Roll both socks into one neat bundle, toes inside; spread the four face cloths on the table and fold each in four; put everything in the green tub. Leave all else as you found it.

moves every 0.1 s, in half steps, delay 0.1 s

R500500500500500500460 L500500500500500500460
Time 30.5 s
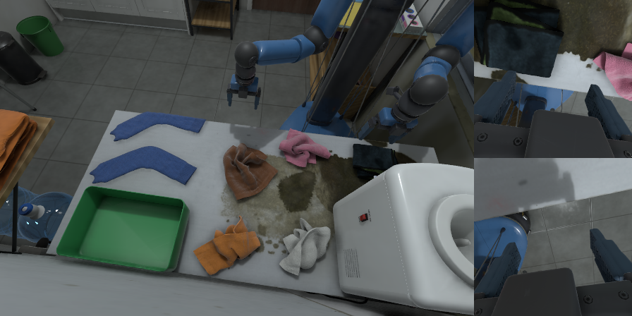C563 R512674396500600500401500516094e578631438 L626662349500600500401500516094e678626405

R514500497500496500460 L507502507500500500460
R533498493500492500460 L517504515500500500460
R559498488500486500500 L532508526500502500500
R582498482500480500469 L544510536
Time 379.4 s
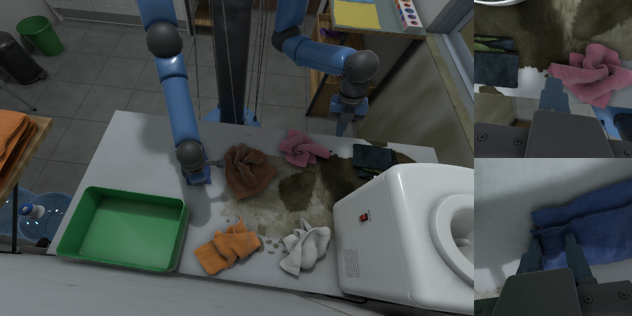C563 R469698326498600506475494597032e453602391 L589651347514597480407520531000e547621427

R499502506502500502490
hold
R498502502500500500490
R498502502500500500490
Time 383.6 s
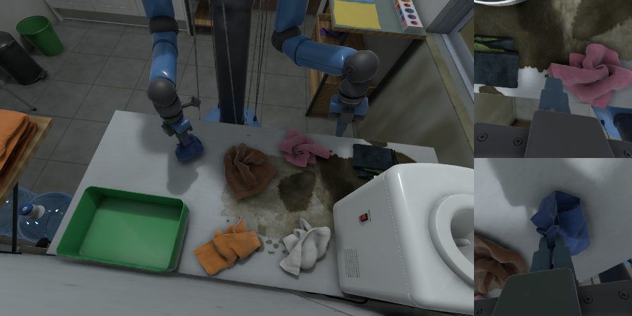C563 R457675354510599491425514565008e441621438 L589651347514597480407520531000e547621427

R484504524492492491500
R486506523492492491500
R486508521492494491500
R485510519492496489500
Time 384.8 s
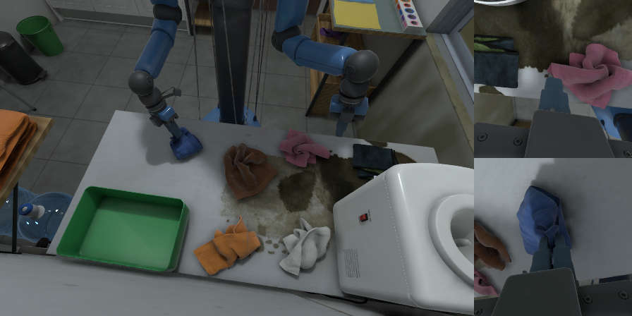C563 R448684366533591476425541552008e442620458 L589651347514597480407520531000e547621427

R498522500495500493500
R498516502497500495500
R500508502
R500502500
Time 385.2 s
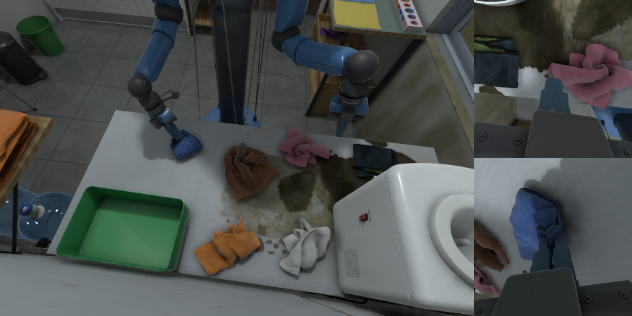C563 R447689366538588473428547551008e443620458 L589651347514597480407520531000e547621427

hold
hold
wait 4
R498502502500500502500
R496506503503500505500
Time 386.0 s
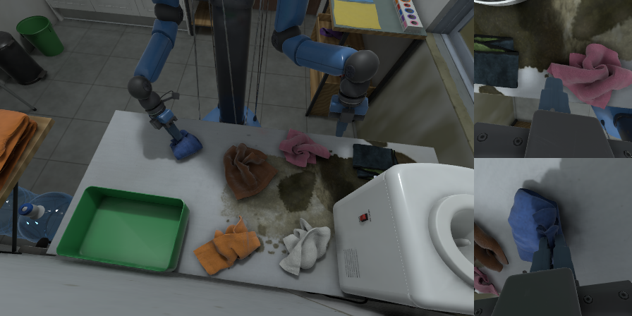C563 R447689366538588473428547551008e443620458 L589651347514597480407520531000e547621427

R493508505506500509500
R491508506508500509500
R493508505506500509500
R495506505504500507500
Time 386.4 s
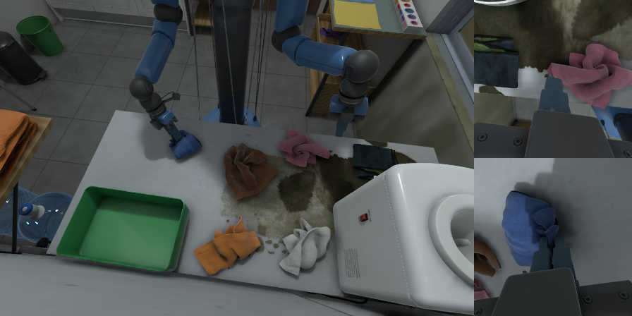C563 R445691368532592477425539553008e443620458 L589651347514597480407520531000e547621427

hold
hold
R500500500
hold
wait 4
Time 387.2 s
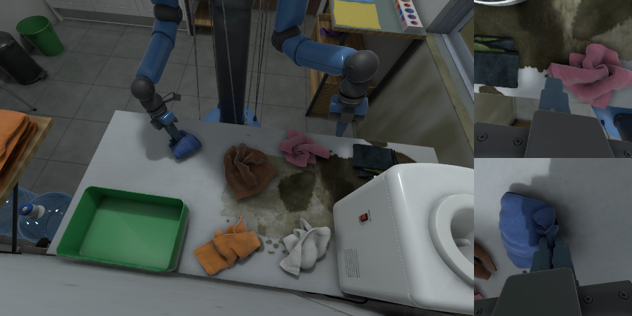C563 R445691368530593478424538553008e442620458 L589651347514597480407520531000e547621427

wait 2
R498504500500500500536
R496510503
R495508505
R491502506
R489498508
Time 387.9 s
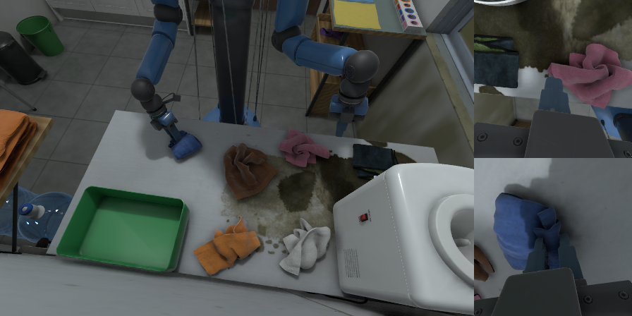C563 R444693368530593478424538553026e443620458 L589651347514597480407520531000e547621427

R489498508
R491500506
R493500505
hold
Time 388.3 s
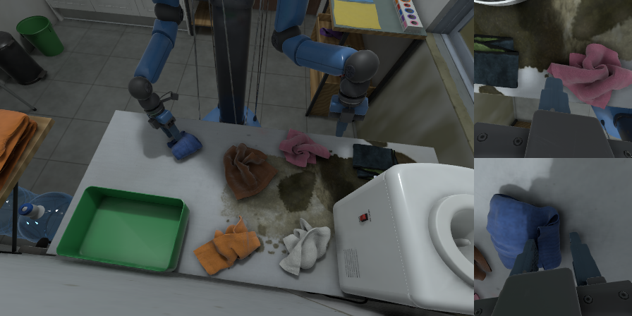C563 R442693370530593478424538553044e443620459 L589651347514597480407520531000e547621427

hold
R500500500
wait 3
R498494502502498502500
R497486505
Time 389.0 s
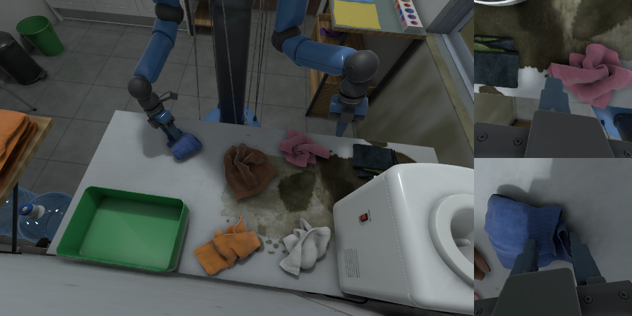C563 R442693370530593478424538553044e443620459 L589651347514597480407520531000e547621427

R495478505502496502500
R493472507503494504500
R491466508504490509500
R493464507507484515500
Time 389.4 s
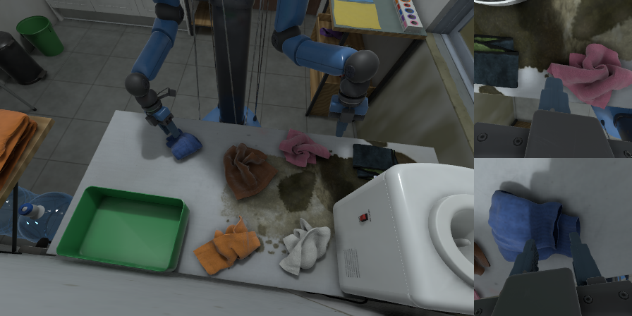C563 R441688371529594480422535552044e444620459 L589651347514597480407520531000e547621427

R495458505510480518500
R493454504512478520500
R495462503510480518500
R496474503507486513500
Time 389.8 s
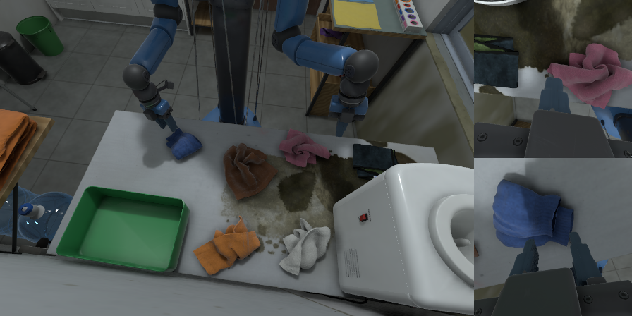C563 R439679373518598490411521542044e442620457 L589651347514597480407520531000e547621427

R498486502504492507500
hold
hold
hold
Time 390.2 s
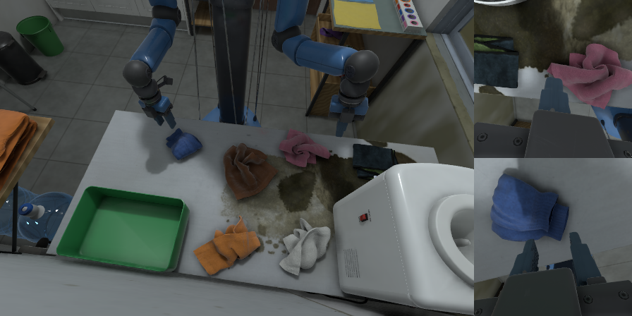C563 R439676373512599494408514536044e441621456 L589651347514597480407520531000e547621427

hold
R505502495502506502540
R512506489503510504540
R519510482503516505540
R524514475503520505540
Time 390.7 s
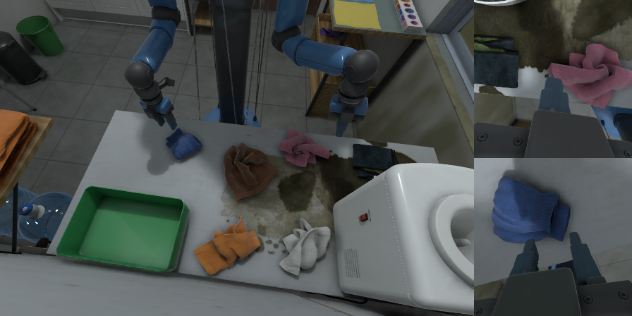C563 R440676372511599495409512539044e441621455 L589651347514597480407520531000e547621427

R526514475504522507536
R528514474504524507500
R528514474505524507500
R526514475505524507500
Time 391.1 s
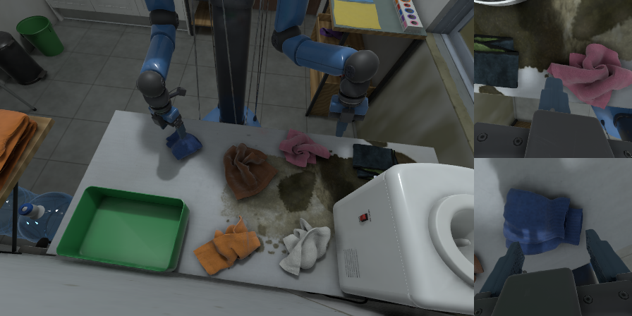C563 R445680367505600497416506554084e440621449 L589651347515597480407520531000e547621427

R524516477503522505500
R520518480501518504500
R515516485500514502500
R511514492500510500500
